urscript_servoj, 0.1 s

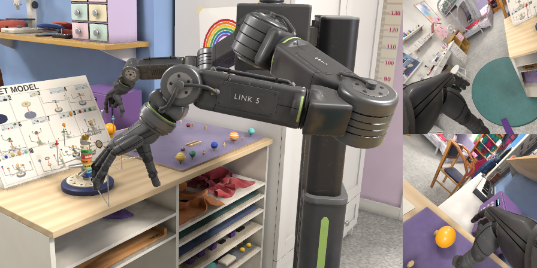R joints 48 48 -44 57 39 -54 39, 628 -493 102, 0 0 -100, 85 -52 0, 51, tips 13 -3 102, 13 84 104, 5 37 62, -9 34 55, -18 34 49. L joints 115 134 -113 134 66 -62 14, 287 470 217, 0 0 -100, -99 -17 0, 81, tips 13 10 103, 18 -89 104, 3 -90 105, -11 -90 102, -24 -88 86. Torso joints 809. Base. Camera 57 1223 525, 13 -95 -27, -99 -14 2
servoj([0.8440, 0.8351, -0.7736, 0.9938, 0.6795, -0.9498, 0.6795]) # right
rq_move(95) # right
set_thumb([0.013, -0.003, 0.102]) # right
set_index([0.013, 0.084, 0.104]) # right
set_middle([0.005, 0.037, 0.062]) # right
set_ring([-0.009, 0.034, 0.055]) # right
set_little([-0.018, 0.034, 0.049]) # right
servoj([2.0006, 2.3452, -1.9677, 2.3441, 1.1567, -1.0851, 0.2359]) # left
rq_move(0) # left
set_thumb([0.013, 0.010, 0.103]) # left
set_index([0.018, -0.089, 0.104]) # left
set_middle([0.003, -0.090, 0.105]) # left
set_ring([-0.011, -0.090, 0.102]) # left
set_little([-0.024, -0.088, 0.086]) # left
set_torso([0.809])
set_base([0.000, 0.000, 0.0000])

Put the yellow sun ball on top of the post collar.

rq_move(68) # right
set_thumb([0.014, -0.009, 0.103]) # right
set_index([0.013, 0.088, 0.104]) # right
set_little([-0.018, 0.034, 0.048]) # right
set_base([0.000, 0.000, 0.0002])
